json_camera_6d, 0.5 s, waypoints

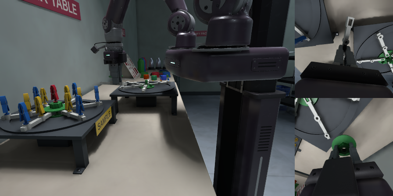R -179 -139 985, 3 96 28, -69 22 -69, 34. L -128 -73 744, 4 96 26, 39 -25 89, 10. Base. Camera 291, -3 -96 -27
{"right": {"position": [-0.179, -0.139, 0.985], "rotation": [0.719, 0.175, -0.673, -0.695, 0.217, -0.686], "gripper": 0.034}, "left": {"position": [-0.128, -0.073, 0.744], "rotation": [-0.922, -0.067, 0.382, 0.386, -0.255, 0.887], "gripper": 0.010}, "base": [0.000, 0.000, 0.000]}

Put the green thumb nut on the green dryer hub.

{"right": {"position": [-0.179, -0.138, 0.985], "rotation": [0.719, 0.175, -0.673, -0.695, 0.217, -0.686], "gripper": 0.000}, "left": {"position": [-0.129, -0.073, 0.745], "rotation": [-0.891, -0.084, 0.446, 0.453, -0.249, 0.856], "gripper": 0.000}, "base": [-0.001, 0.000, -0.001]}
